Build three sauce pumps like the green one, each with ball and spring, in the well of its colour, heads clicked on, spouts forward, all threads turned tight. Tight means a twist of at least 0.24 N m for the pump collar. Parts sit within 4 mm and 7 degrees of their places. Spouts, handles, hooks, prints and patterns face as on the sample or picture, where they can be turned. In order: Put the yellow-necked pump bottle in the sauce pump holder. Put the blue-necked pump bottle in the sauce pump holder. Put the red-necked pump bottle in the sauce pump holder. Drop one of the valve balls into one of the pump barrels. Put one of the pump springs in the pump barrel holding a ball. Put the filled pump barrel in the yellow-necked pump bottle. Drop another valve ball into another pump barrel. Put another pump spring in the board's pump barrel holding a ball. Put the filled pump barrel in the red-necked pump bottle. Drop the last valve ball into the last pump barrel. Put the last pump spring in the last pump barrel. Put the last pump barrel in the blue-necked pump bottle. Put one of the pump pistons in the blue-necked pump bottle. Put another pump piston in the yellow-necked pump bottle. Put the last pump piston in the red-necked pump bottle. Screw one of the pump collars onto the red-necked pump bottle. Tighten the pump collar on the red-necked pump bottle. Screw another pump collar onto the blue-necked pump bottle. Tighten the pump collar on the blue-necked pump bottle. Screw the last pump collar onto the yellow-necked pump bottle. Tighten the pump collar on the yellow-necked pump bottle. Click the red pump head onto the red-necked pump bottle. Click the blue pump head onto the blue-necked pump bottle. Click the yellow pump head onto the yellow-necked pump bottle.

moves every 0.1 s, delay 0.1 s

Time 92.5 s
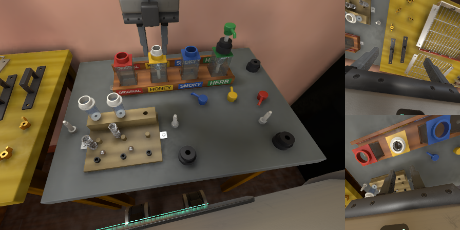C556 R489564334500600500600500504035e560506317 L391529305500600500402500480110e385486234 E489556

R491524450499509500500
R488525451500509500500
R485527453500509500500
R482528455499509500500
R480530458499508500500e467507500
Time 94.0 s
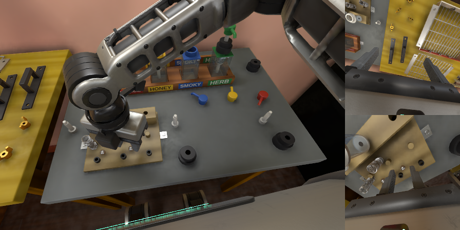C556 R473593289500600500597500475035e536515317 L391529305500600500402500480110e385486234 E489556

R500514500
R500514500
R501510500
R500505500
R500502500
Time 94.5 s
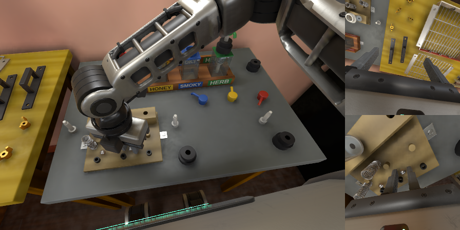C556 R473599289500600500597500475022e535518317 L391529305500600500402500480110e385486234 E489556

hold
hold
R500500500500500500487
hold
hold
R500500500500500500496
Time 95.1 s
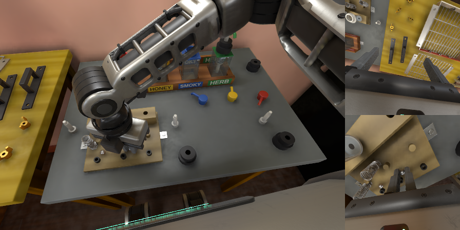C556 R473599290500600500597500475012e535518317 L391529305500600500402500480110e385486234 E489556

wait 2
R500490500
R500480500
R500467501500499500500
R499459504500498500500e509476498
R497454510500495500500e507475496
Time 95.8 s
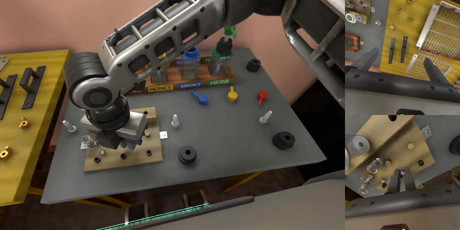C556 R473591290500600500597500476012e536514317 L391529305500600500402500480110e385486234 E489556

R494455515499492500500
R492459521499489500500
R490464527500486500500
R489475530501485500500
R489485530501485500500
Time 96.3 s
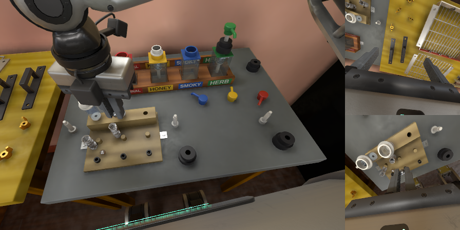C556 R469567300499600499600501495012e540505316 L391529305500600500402500480110e385486234 E489556

R490497525500486500500
R492504520500489500500
R496508512501494500500
R498508506501497500500
R499505502
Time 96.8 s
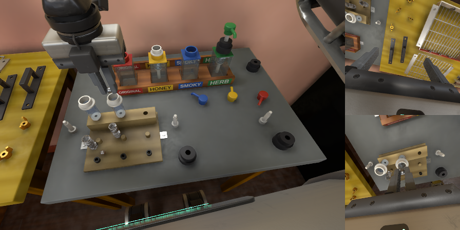C556 R466566311500600500599500513012e538508316 L391529305500600500402500480110e385486234 E489556

R500502500
hold
hold
R500505500
R500509499
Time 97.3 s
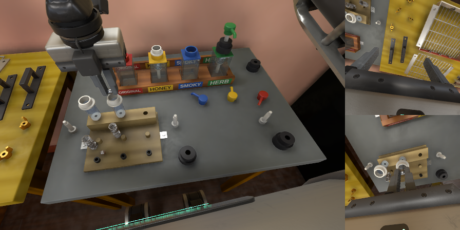C556 R465568311500600500599500515012e537509316 L391529305500600500402500480110e385486234 E489556

R500509499
R500505500
hold
R500501500
hold
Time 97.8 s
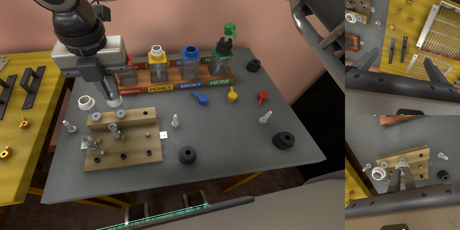C556 R465571311500600500599500515012e537510316 L391529305500600500402500480110e385486234 E489556

hold
R500500500500500500516
hold
hold
hold
hold
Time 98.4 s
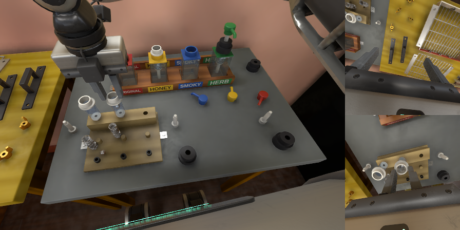C556 R465571311500600500599500515028e537510316 L391529305500600500402500480110e385486234 E489556

hold
hold
R499492497e499493498
R496486492e496489496
R490487481e489489494
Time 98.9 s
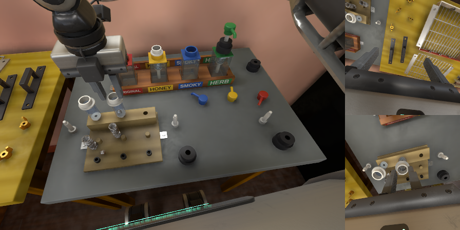C556 R465569310500600500599500514028e536508316 L391529305500600500402500480110e385486234 E489556

R483494472
R475504468
R471514469
R472524476
R477529483
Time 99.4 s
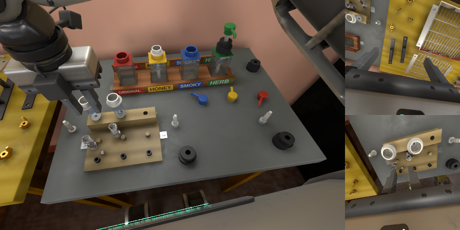C556 R454571295500600500599500515028e522509311 L391529305500600500402500480110e385486234 E489556

R484529491
R491525495
R496519498
R499512500
hold
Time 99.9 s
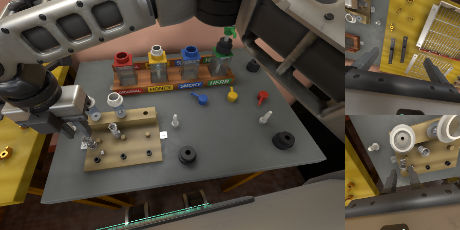C556 R448583292500600500599500515028e516516309 L391529305500600500402500480110e385486234 E489556

hold
hold
hold
hold
R501507499
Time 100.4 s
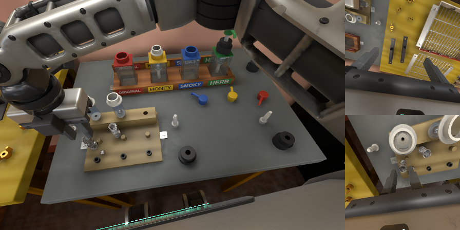C556 R448584292500600500599500515028e516516309 L391529305500600500402500480110e385486234 E489556

R502514498e499503500
R501515498
R500510499
R500505500
hold
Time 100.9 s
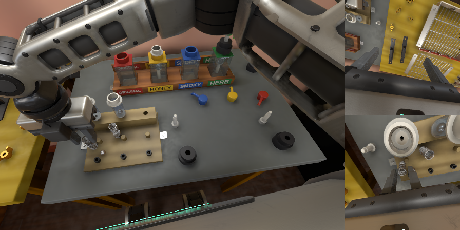C556 R448590291500600500599500514028e516518309 L391529305500600500402500480110e385486234 E489556

hold
R500500500499500500486
hold
R500500500500500500500
hold
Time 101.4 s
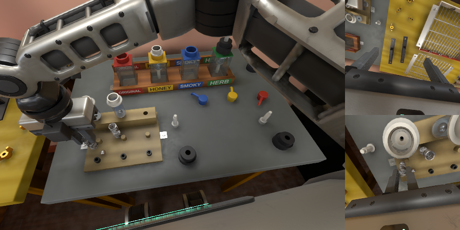C556 R448590291500600499599500515018e516519309 L391529305500600500402500480110e385486234 E489556

R500500500500500500494
hold
hold
R500491500
R501480500
R503468501
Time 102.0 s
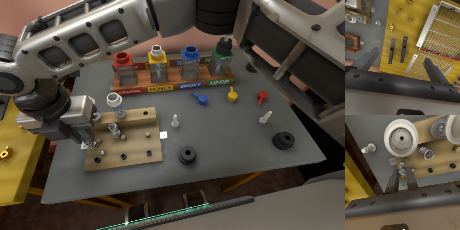C556 R448588291500600499599500514018e516518309 L391529305500600500402500480110e385486234 E489556

R506459502
R512455504
R518457506e520474503
R524461511
R528466517
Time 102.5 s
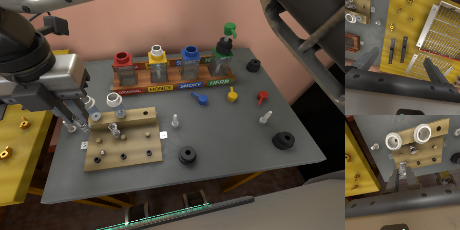C556 R454566293499600500599501515018e523507310 L391529305500600500402500480110e385486234 E489556

R526475525
R521486532
R514497531
R508505526
R503508517
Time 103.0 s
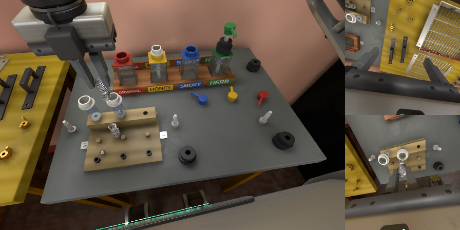C556 R465557308500600499599500515018e537503314 L391529305500600500402500480110e385486234 E489556

R500508508
hold
R500502500
hold
R500500500
hold
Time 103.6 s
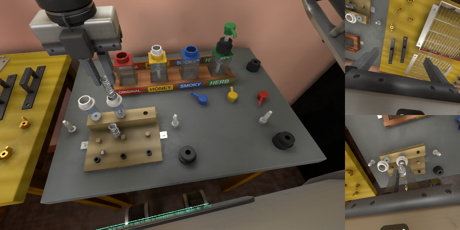C556 R466560311500600499599500514018e538505315 L391529305500600500402500480110e385486234 E489556

R499502500
R499505500
R500506500
R500505500
R500503500
R500502500
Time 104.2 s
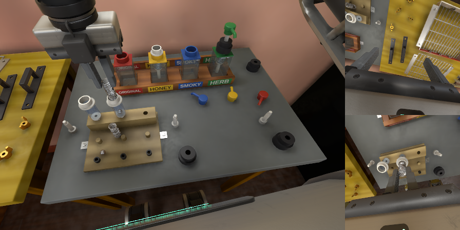C556 R465562311500600499599500514018e537506315 L391529305500600500402500480110e385486234 E489556

hold
hold
R500506500
R500513500
R500518500
